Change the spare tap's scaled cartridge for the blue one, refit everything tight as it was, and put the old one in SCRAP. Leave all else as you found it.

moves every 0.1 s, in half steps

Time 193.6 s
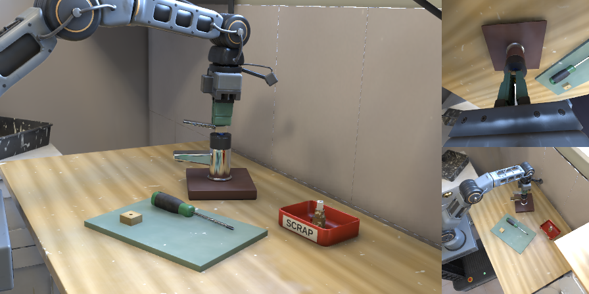C515 R501564543495600500510500401007e431506500

R500500500494608499500
R500500500494608499500
R500500500494610499500
R500500500493610501500
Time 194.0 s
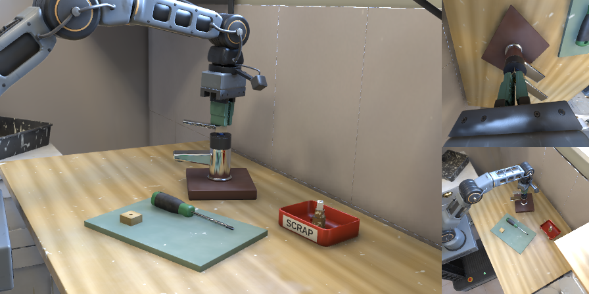C515 R501565543496600500433497426007e430506499

R500500500495608502500
R500500500496608500500
R500500500494608499500
R500500500493608501500
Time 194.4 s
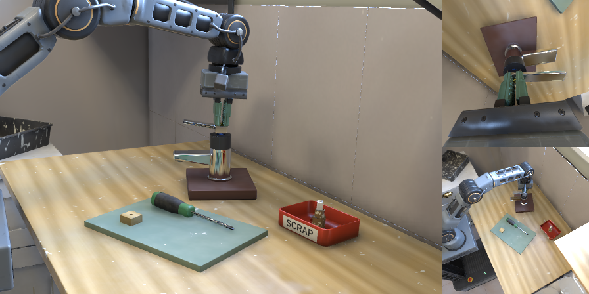C515 R501565543495600500400495499007e430506499

R500500500495610502500
R500500500496610500500
R500500500494600499510
R500500500496562500509
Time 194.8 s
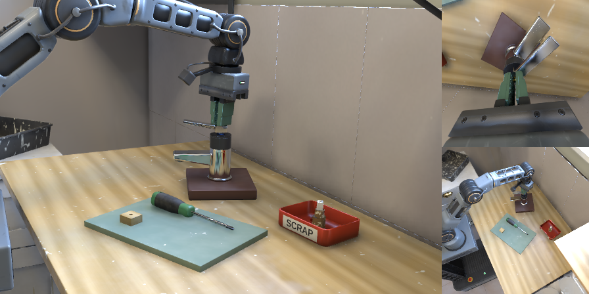C515 R501564543495600500427496569009e431506499

hold
hold
R500502500500500500500
hold
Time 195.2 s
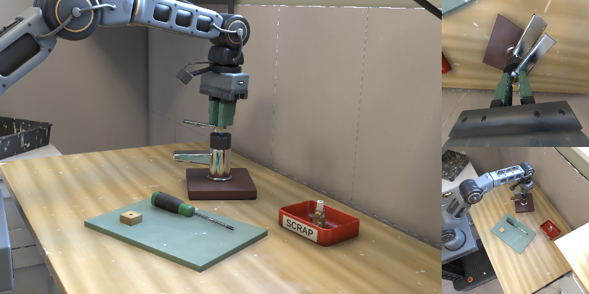C515 R500565543495600500430497572016e431506500

R500500500
hold
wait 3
R501500498502454496500
R501498498503408493500
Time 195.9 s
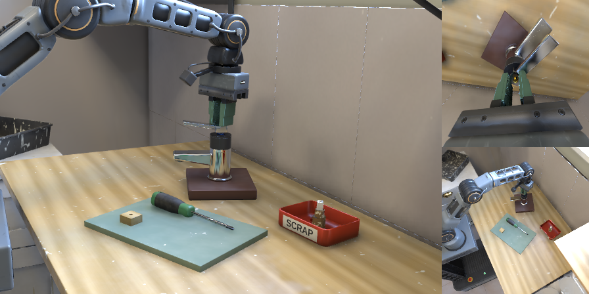C515 R501564543497600500415497553016e430506499

R500498500503392493500
R500500500502392496500
R500500500501392498500
R500500500502390501500
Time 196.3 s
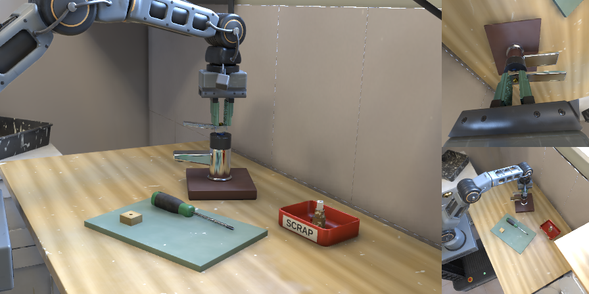C515 R501564543499600500404499473016e429504499

R500500500502390501500
R500500500500392500500
R500500500500392500500
R500500500502392501500
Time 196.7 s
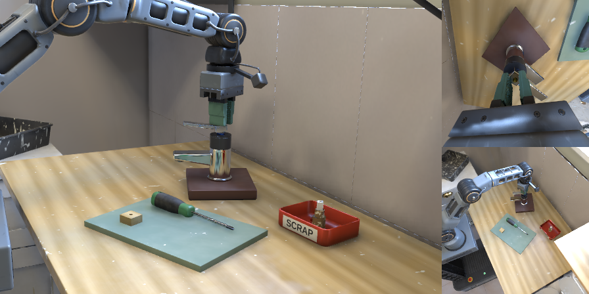C515 R501564543499600500456499410016e429504499

R500500500502392501500
R500500500501392498500
R500500500501392498500
R500500500502390501500
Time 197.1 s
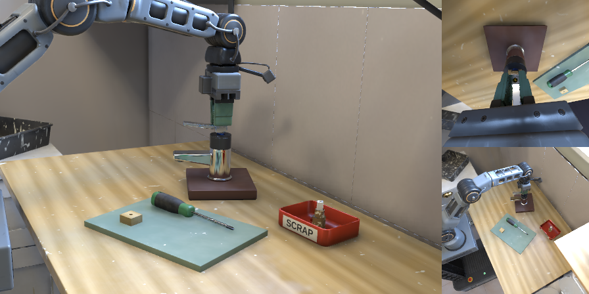C515 R501564543499600500537500407016e429504499

R500500500502390501500
R500500500500392500500
R500498500501392498500
R500500500501392498500
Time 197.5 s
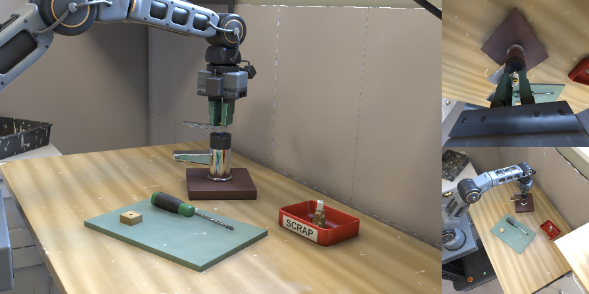C515 R501564543499600500594501465016e429504499

R500500500500392500500
R500500500500390500500
R500500500502390501500
R500500500502392501500
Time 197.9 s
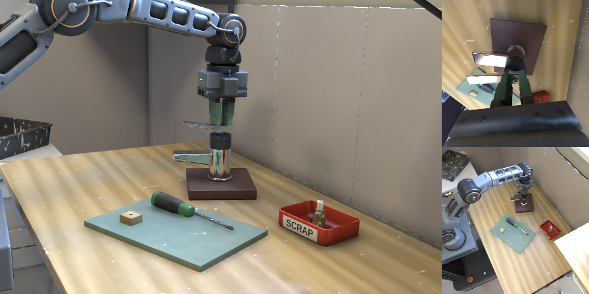C515 R501564543499600500589501546016e429504499

R500500500500392500500
R500500500500390500500
R500500500504392502500
R501500498505392504500
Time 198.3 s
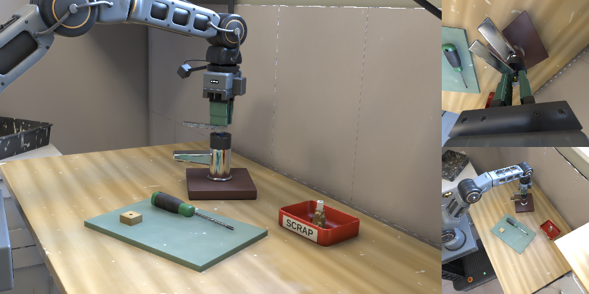C515 R501564543498600500526500597016e429505499

R501500498502392505500
R500502500503398504484
R499502502504436502500
R500500500
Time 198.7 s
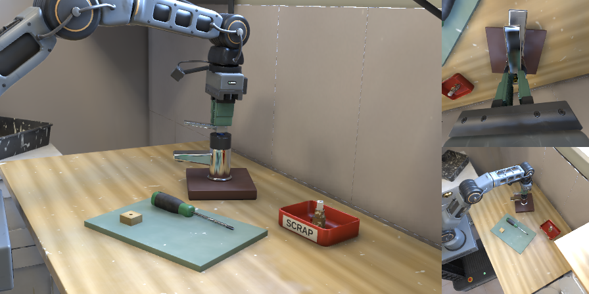C515 R501564543495600500468498595009e431506499

hold
hold
hold
R500500500498508499500
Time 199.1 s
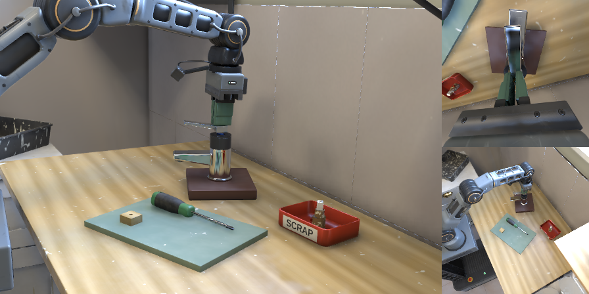C515 R501564543495600500469499595007e431506499

R500500500497546501500
R500500500496586500500
R500500500496604500500
R500500500496608500500
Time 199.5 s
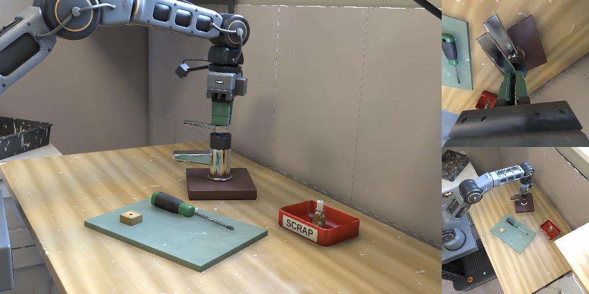C515 R500564543495600500532501595007e430506499

R500500500493610501500
R500500500493610501500
R500502500493608501500
R500502500493608501500
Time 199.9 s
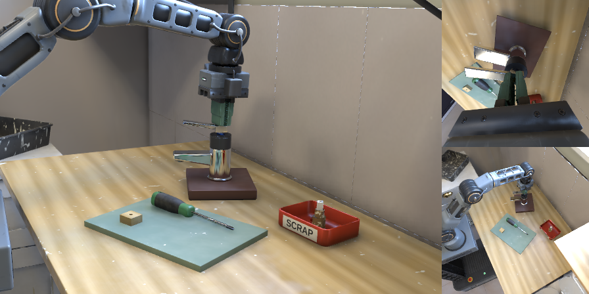C515 R500564543495600500587504549007e431506499

R500502500493610501500
R500500500494608499500
R500500500496608500500
R500500500496608500500
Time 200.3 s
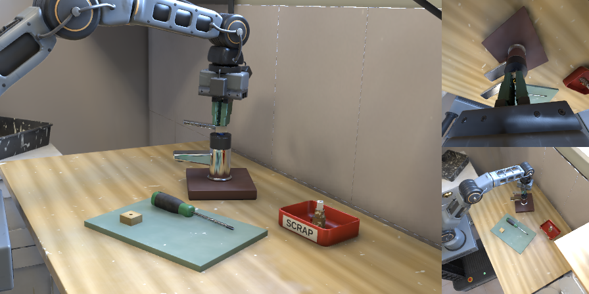C515 R501564543495600500595504468007e430506499

R500500500495608502500
R500500500493610501500
R500500500494610499500
R500500500494608499500
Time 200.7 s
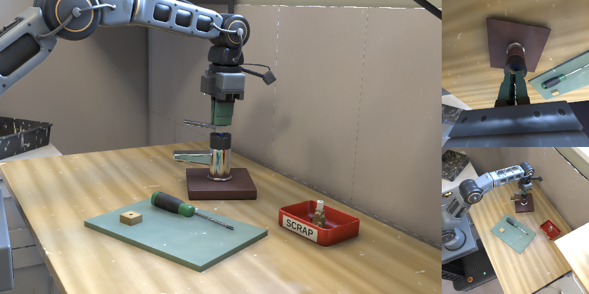C515 R500564543495600500530501405007e431506500

R500500500496608500500
R500500500494608499500
R500500500494608499500
R500500500494610499500
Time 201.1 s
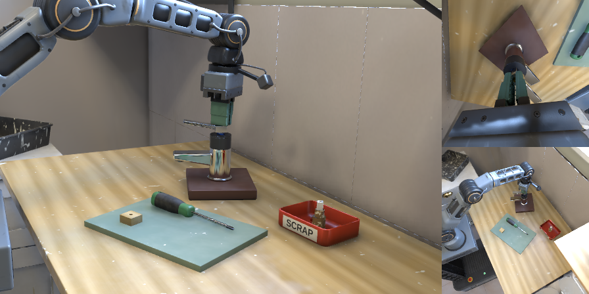C515 R500564543495600500451497413007e431506500

R501500498496610500500
R501500498496610500500
R501500498495610502500
R501502498493610501500
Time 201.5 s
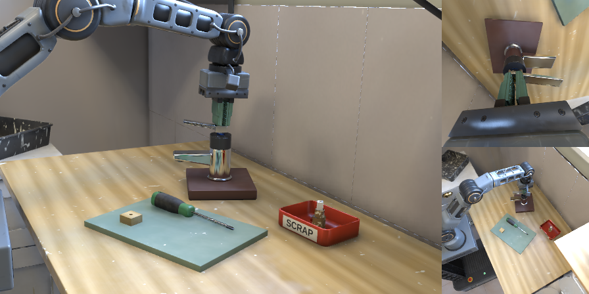C515 R500564543495600500403495478007e431506500

R501502498494612499500
R500502500494610499500
R500502500496610500500
R500502500496604500510
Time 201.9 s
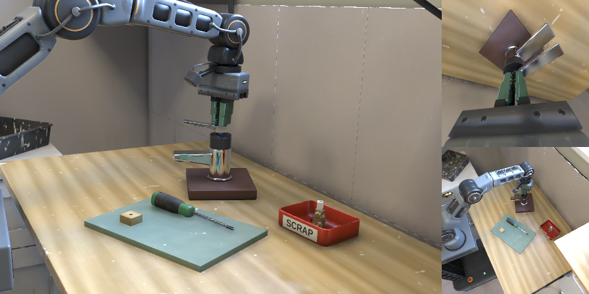C515 R500564543496600500418496557007e430506499

R500502500497564501500
R500502500497522501500
hold
hold
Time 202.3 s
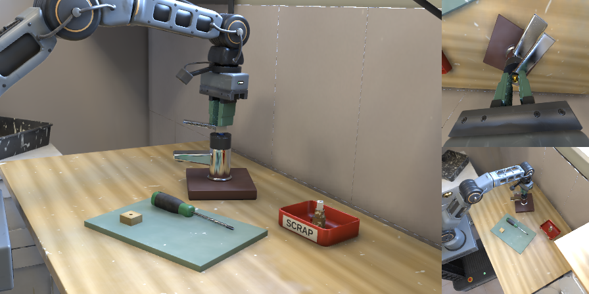C515 R501565543495600499430497572017e431506500

hold
R500500500
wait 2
R500500500502458496500
R500498500503414493500
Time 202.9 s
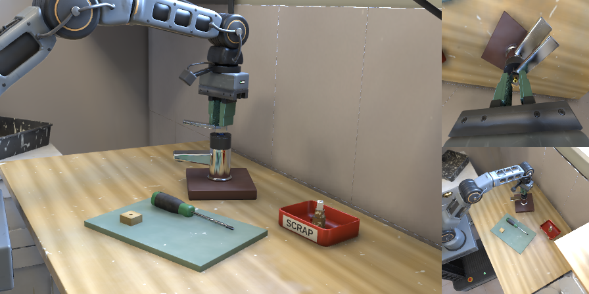C515 R500564543497600499416498554017e430506500

R501498498505400494500
R501500498504400497500
R500500500501400498500
R499500502500398500500
